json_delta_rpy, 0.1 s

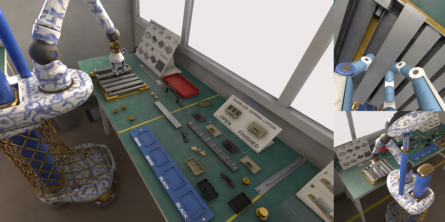R 424 135 43, 3 3 -100, 2 -100 -3, 23, tips 0 -39 151, 7 5 147, -8 5 147. Base. Camera 80 -937 677, 44 62 -66, 84 -53 6

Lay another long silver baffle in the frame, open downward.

{"arm": {"position": {"x": -0.5, "y": 0.4, "z": -1.4}, "rotation": {"roll": -0.5, "pitch": -0.3, "yaw": 0.0}, "grip": 0.05}}
